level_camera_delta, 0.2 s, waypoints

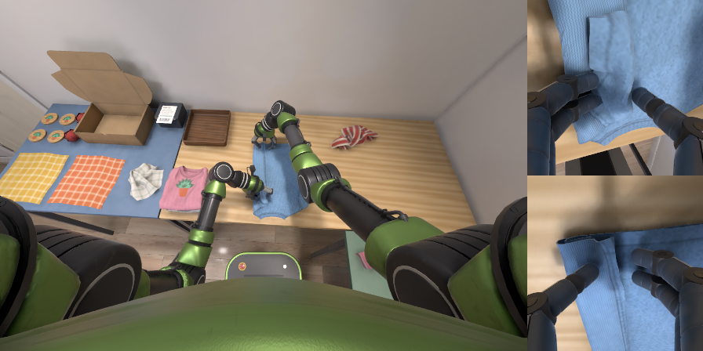R 4 800 567, 0 100 0, 100 0 -1, 30, tips 0 -24 145, 12 23 146, -12 23 146. L -5 797 308, 34 94 -1, 94 -34 -9, 31, tips 0 25 145, 12 -24 146, -12 -24 146. Base. Head 0 63. Camera 829, 0 89 45, 100 0 0

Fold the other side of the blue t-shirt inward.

R505500500500500500499t500500500i500500500m500500500 L508501501500500500499t500500500m500500500
